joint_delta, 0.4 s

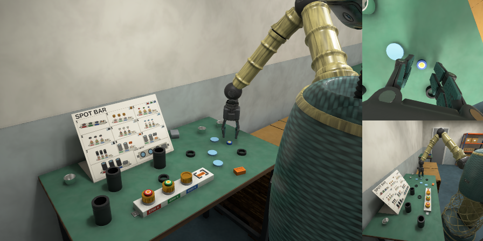R joints 155 44 -20 118 -57 -33 83, 529 -571 860, -1 -1 -100, -95 -32 1, 50. Torso joints 618. Base. Camera 111 634 1496, 47 -78 -41, -86 -51 0

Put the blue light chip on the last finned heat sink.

R468496505501492529512500 B500500500
